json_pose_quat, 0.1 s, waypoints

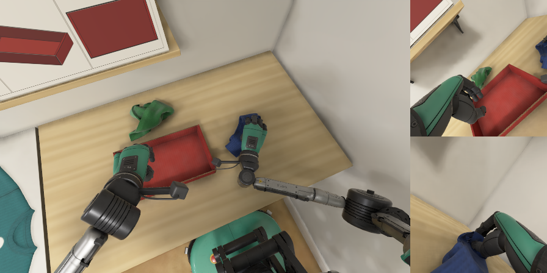R 535 -171 37, 65 -48 -59, 49 -33 81, 5, tips 16 34 125, 21 55 127, 4 54 127, -13 48 122, -28 49 109. L 467 192 178, 7 -2 -100, -97 21 -8, 18, tips 15 -30 124, 21 -63 125, 4 -63 125, -13 -64 122, -28 -66 109. Base. Camera 300 103 676, 35 -14 -93, -38 -93 0
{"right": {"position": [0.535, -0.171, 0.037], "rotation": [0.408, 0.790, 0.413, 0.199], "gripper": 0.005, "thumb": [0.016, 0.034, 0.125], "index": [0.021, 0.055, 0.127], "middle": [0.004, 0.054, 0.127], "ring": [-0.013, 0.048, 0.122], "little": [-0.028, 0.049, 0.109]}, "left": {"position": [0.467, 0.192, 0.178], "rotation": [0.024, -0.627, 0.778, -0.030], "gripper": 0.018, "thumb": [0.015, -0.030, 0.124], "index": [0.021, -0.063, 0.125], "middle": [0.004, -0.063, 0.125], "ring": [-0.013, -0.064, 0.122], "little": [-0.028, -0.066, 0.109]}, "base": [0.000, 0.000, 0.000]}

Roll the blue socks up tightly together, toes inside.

{"right": {"position": [0.536, -0.172, 0.037], "rotation": [0.404, 0.792, 0.412, 0.198], "gripper": 0.000, "thumb": [0.016, 0.047, 0.121], "index": [0.021, 0.047, 0.124], "middle": [0.004, 0.052, 0.124], "ring": [-0.013, 0.052, 0.122], "little": [-0.028, 0.052, 0.109]}, "left": {"rotation": [0.028, -0.627, 0.778, -0.033], "thumb": [0.016, -0.030, 0.124], "middle": [0.005, -0.064, 0.125], "ring": [-0.013, -0.063, 0.121], "little": [-0.028, -0.066, 0.110]}, "base": [0.000, -0.001, 0.000]}
